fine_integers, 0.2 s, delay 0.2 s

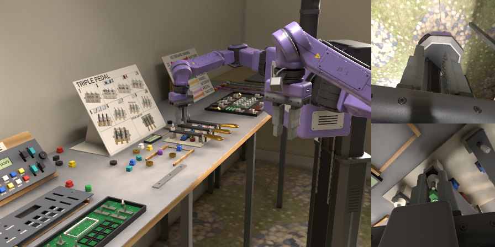R 404 -374 57, 0 -1 -100, -92 -38 0, 16. L 308 441 265, 0 0 -100, 61 -79 0, 27. Base. Camera 736 1379 597, -19 -94 -30, -98 20 0
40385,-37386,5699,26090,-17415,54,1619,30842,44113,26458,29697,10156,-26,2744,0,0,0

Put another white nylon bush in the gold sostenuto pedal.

40418,-37377,4910,26094,-17410,63,1175,30849,44118,26452,29697,10156,-28,2745,-2,0,2
